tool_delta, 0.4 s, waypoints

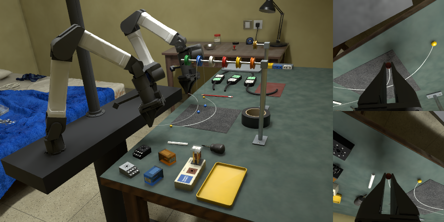R -110 508 1034, 34 94 -8, 9 5 99, 11. L 61 506 1365, 18 96 -20, 80 -2 60, 10. Camera 576, -3 40 91, 100 8 0

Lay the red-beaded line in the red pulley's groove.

R465431368497471478497 L443518385502470520496
